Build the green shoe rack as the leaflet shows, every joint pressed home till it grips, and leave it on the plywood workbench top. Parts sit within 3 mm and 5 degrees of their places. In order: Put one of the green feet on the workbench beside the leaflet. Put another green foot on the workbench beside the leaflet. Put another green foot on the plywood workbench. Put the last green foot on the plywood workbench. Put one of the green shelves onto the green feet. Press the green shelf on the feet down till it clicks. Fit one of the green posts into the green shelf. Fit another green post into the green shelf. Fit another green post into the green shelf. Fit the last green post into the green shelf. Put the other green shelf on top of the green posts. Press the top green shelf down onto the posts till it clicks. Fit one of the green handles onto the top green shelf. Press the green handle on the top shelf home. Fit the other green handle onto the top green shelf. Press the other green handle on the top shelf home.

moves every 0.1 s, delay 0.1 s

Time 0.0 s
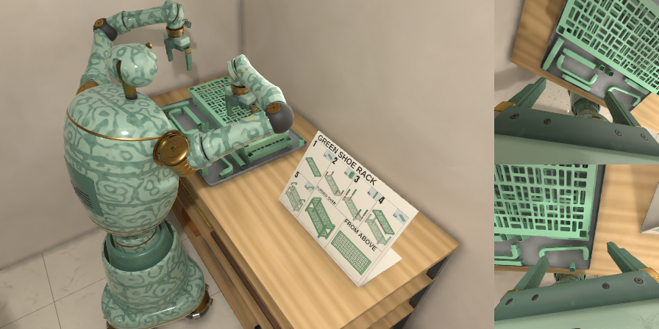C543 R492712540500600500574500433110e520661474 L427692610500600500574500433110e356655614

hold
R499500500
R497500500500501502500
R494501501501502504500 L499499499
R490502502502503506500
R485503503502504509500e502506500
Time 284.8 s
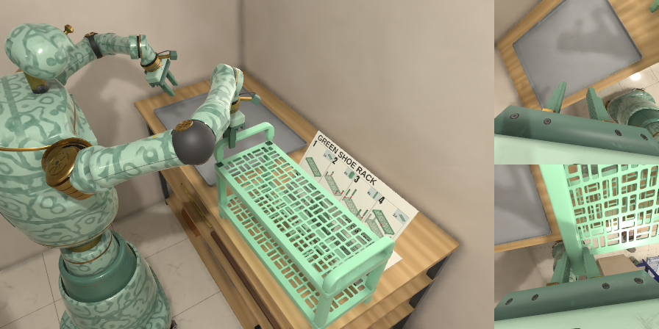C543 R484684472500600500554501416024e470624401 L429688555533591524487530405039e354656585

L482504515487473510500
L483504514487472509500
L484504513487473508500
L485503512488475508500
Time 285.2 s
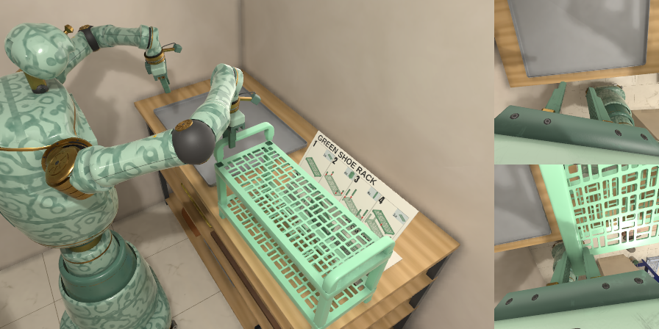C543 R484684472500600500555501416024e470624401 L421691562511598514525511404039e351650586

L488502510490480506500
L492501506493486504500
L495501503496492502500
hold
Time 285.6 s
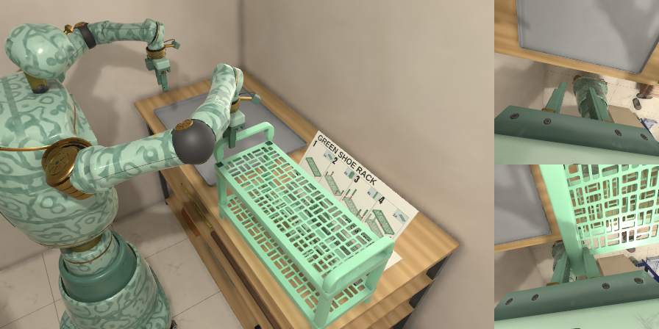C543 R484684473500600500555500416024e470624401 L416692566499600501552501415039e347648587

L499500500
hold
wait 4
R500501500
R500503500499500499500
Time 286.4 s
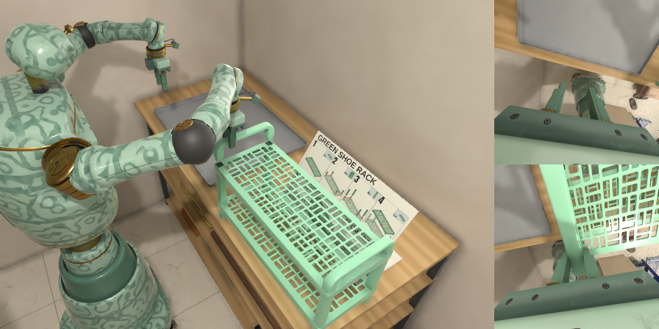C543 R484684473499600500555500416024e470624401 L416692567499600500554500416039e347648587

R500504499
R500505499
R500505499
R500505499500500499500
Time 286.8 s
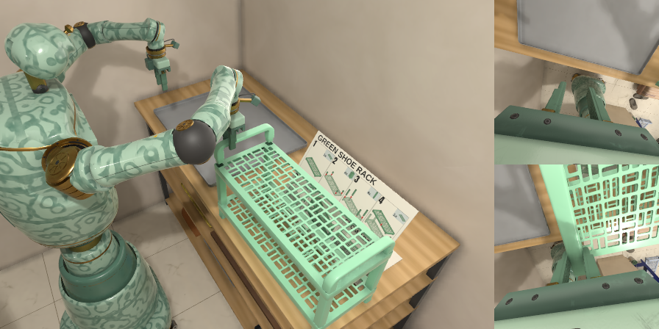C543 R485686472500600499555499416024e470625402 L416692567499600500554500416039e347648587

R500505499
R499505500
R499505500
R500505500
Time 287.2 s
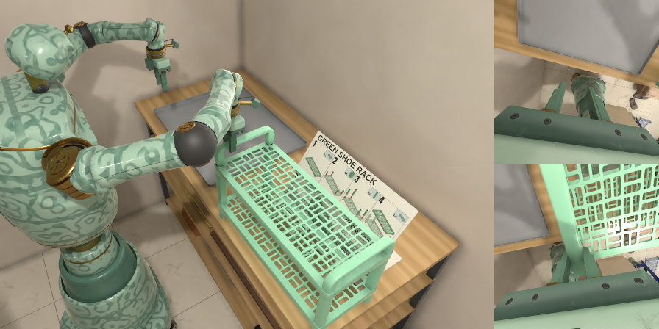C543 R485688472501600499555499416024e471626402 L416692567499600500554500416039e347648587

R500505499
R500505499
R500505499
R500505499
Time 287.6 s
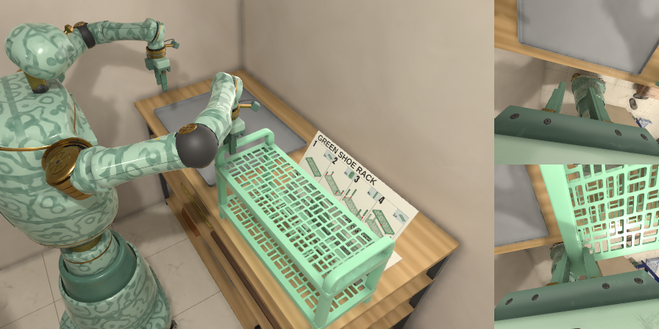C543 R485691472501600499555499416024e471628402 L416692567499600500554500416039e347648587

R500504499
hold
hold
hold
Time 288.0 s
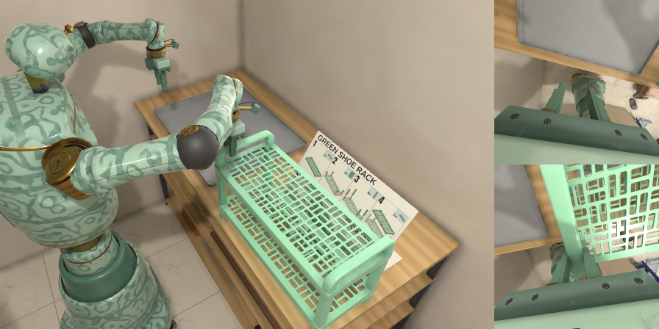C543 R485692472501600499555499416024e472628402 L416692567499600500554500416039e347648587

R499501500
R499503500
R500506499
R500508499
R500511499
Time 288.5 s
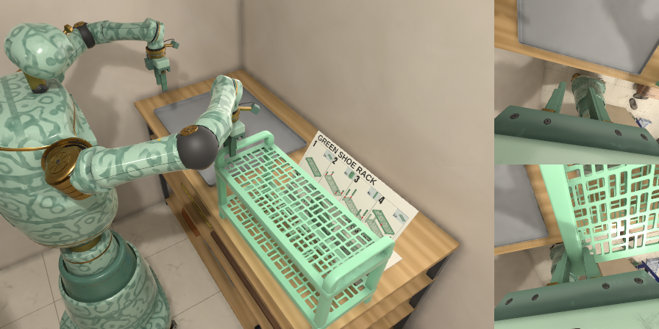C543 R485693472501600499555499416024e472629402 L416692567499600500554500416039e347648587

R500513499
R500515499
hold
R500516499
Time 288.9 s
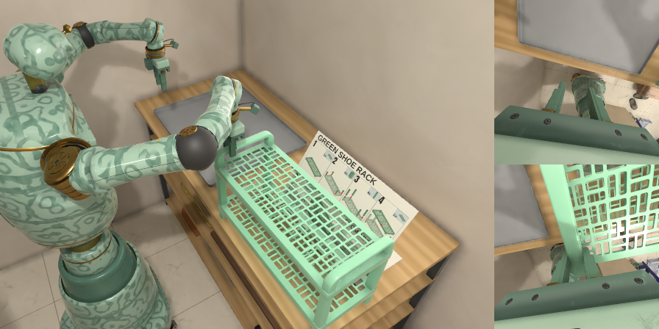C543 R485693472502600500555499416024e472629402 L415692567499600500554500416039e347648587

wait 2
R501503500500500501500
R500503500
R499501500
R498497500
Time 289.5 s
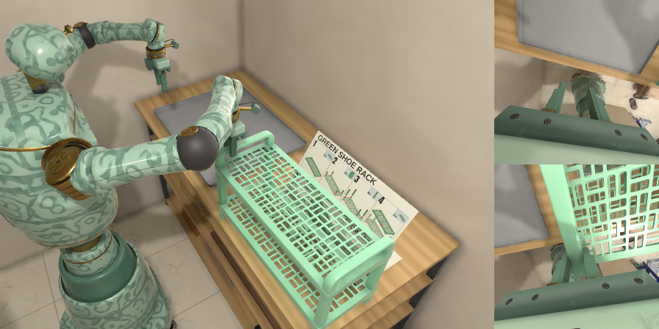C543 R485693473502600500554499416024e472629401 L416692567499600500554500416039e347648587

R499495500
R500494500
hold
R499497500
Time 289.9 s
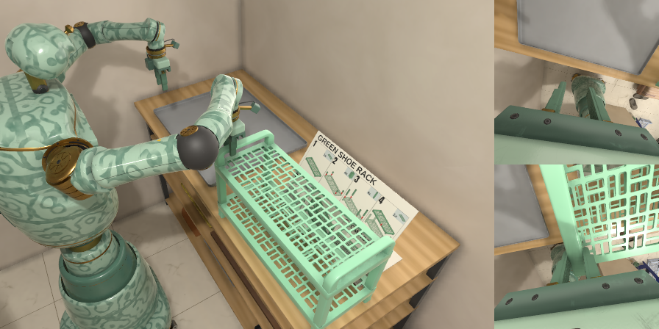C543 R485691473501600500555500416024e472628401 L416692567499600500554500416039e347648587

hold
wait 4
R501500499
R503502500
R503503500
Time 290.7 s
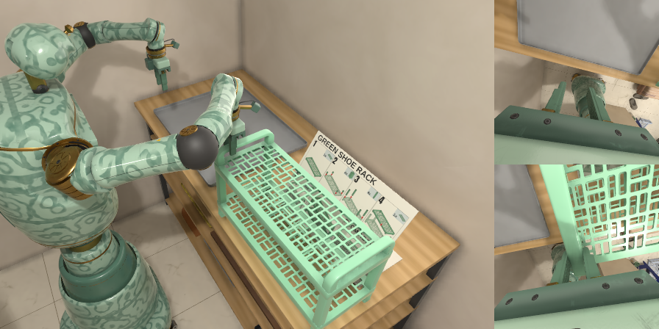C543 R485691473501600501555500416024e472628401 L416692567499600500554500416039e347648587

R501503500500500500518
R500502499
hold
hold
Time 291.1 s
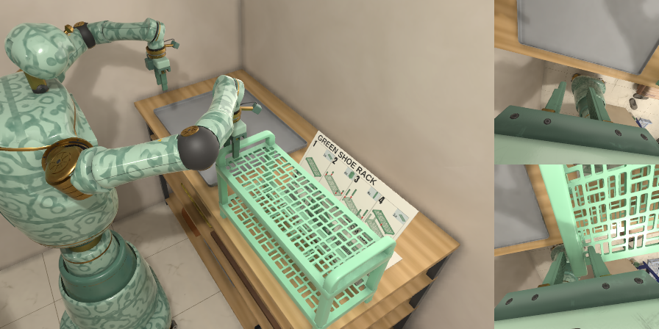C543 R486693473501600500554500416042e472629402 L416692567499600500554500416039e347648587

R499499500
R499495500
R500490500
R500484500
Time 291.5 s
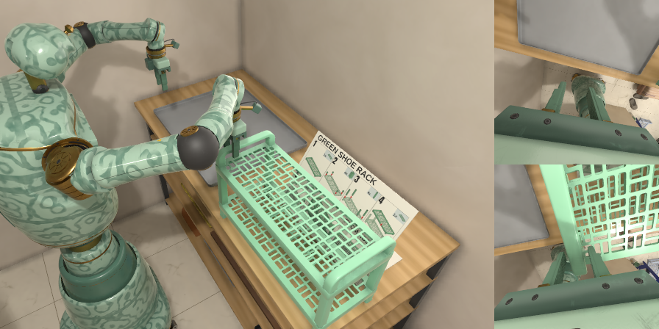C543 R486691473501600500555500416042e472629402 L416692567499600500554500416039e347648587

R502481501499500500460
R510484507500500500460
R519490513500500500476
R526495518
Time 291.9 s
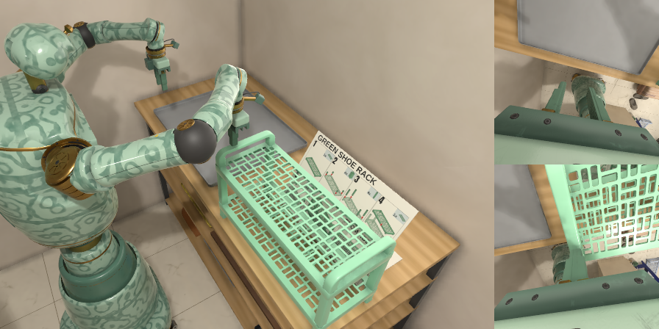C543 R489684475501600500555500416000e471626403 L416692567499600500554500416039e347648587

R531498521
R533499523
R533499523
R531500522
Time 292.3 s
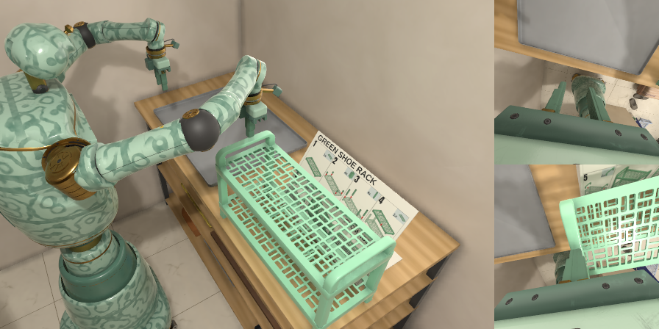C543 R502683484500600500555500416000e471628416 L416692567499600500554500416039e347648587

R528502519
R519505512
R509507506
R503507502
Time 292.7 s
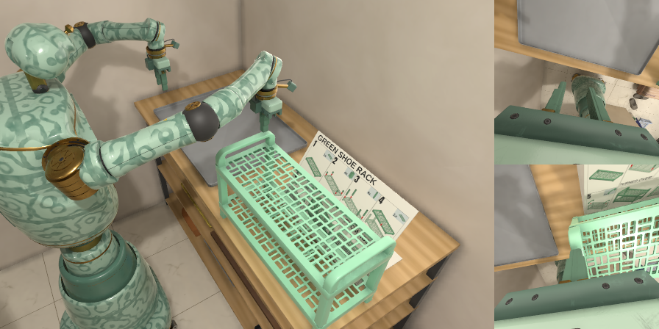C543 R512685490500600500554500416000e470633431 L416692567499600500554500416039e347648587

R501507500
R500505500
R500503500
R500504499
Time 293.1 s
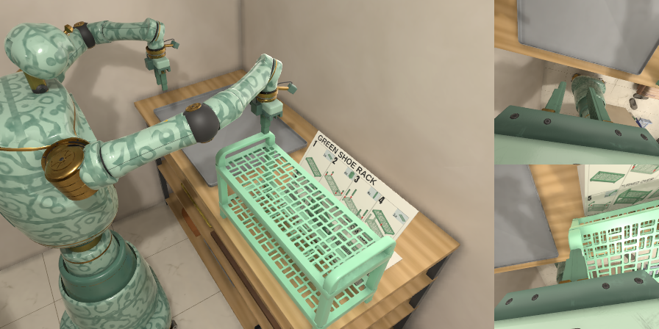C543 R512687491501600500555500416000e470635432 L416692567499600500554500416039e347648587

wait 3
R500506500
R500509500
R500512499
R500514499
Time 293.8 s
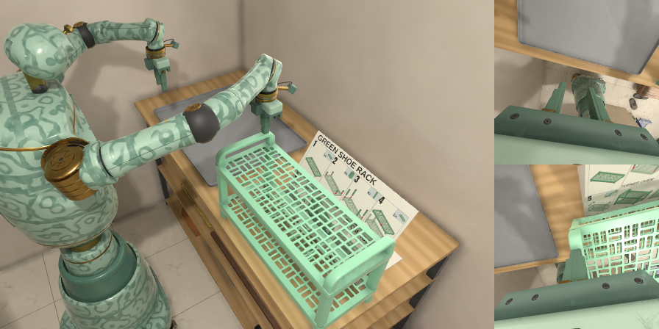C543 R512687491501600500555500416000e470635432 L416692567499600500554500416039e347648587

R500516499
R500517499
hold
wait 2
R501498500
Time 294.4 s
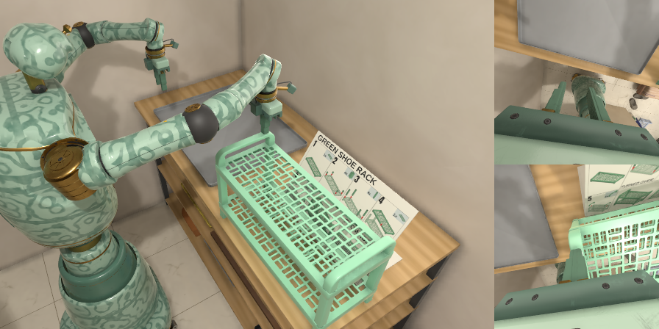C543 R512687491502600501555500416000e470635431 L415692567499600500554500416039e347648587

R501493499
R499484499
R494474496
R488465493
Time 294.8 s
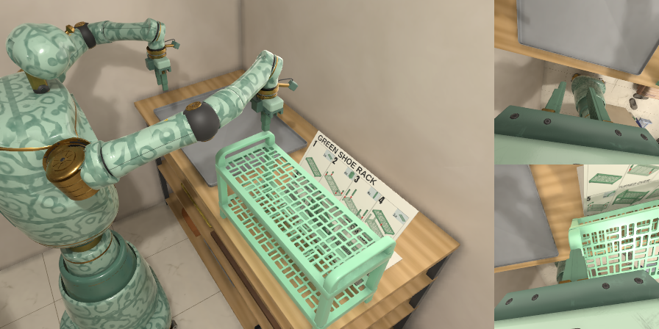C543 R512682491501600500554500416000e470634432 L416692567499600500554500416039e347648587

R484461489500500500540
R479460486500500500540 L500500500
R477460485500501500540
R480469487499500501516
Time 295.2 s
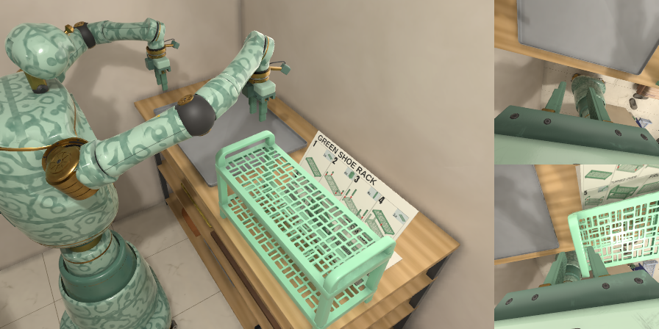C543 R505666486502600501554500416050e468624425 L416692567499600499554500416039e347648587

R487480492499500501500
R494491496
hold
hold
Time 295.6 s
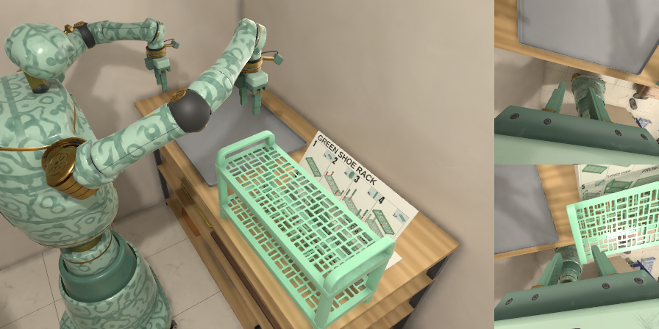C543 R500659483501600500554499416055e467618420 L416692567499600499554500416039e347648587

hold
hold
hold
hold
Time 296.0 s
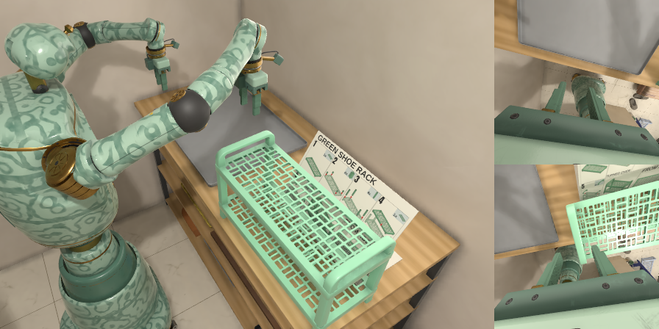C543 R500659483501600500554499416055e467618420 L416692567499600500554500416039e347648587

hold
hold
hold
hold
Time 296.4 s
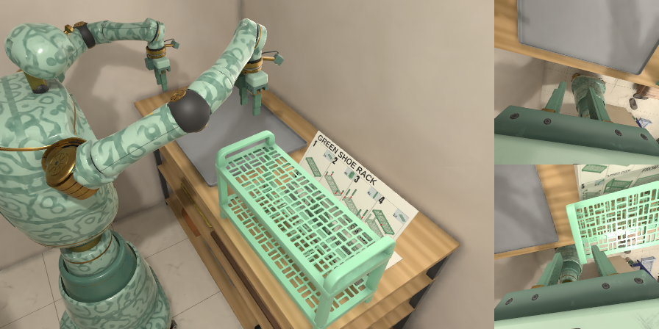C543 R500659483501600500554499416055e467618420 L416692567499600500554500416039e347648587

done
